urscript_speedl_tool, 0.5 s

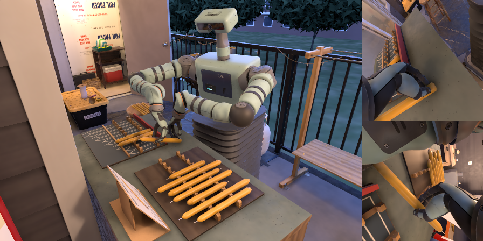R -131 528 909, -41 88 -22, 67 13 -73, 15, tips 13 26 104, 19 53 105, 3 53 105. L -44 579 1008, 16 95 -27, 77 -29 -57, 6, tips 12 -30 104, 18 -49 105, 3 -49 105. Base. Camera 1468, -2 44 90, 100 4 0

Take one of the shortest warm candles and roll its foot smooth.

speedl(in_tool([0.001, 0.008, 0.000, 0.18, 0.01, -0.01]), a=5) # right
rq_move(254) # right
set_thumb([0.000, 0.000, 0.000]) # right
set_index([0.000, 0.000, 0.000]) # right
set_middle([0.000, 0.000, 0.000]) # right
speedl(in_tool([0.006, 0.010, -0.014, 0.16, 0.01, 0.07]), a=5) # left
rq_move(236) # left
set_thumb([0.002, 0.010, 0.002]) # left
set_index([0.000, 0.000, 0.000]) # left
set_middle([0.002, -0.005, 0.001]) # left
set_base([0.000, 0.000, -0.005])
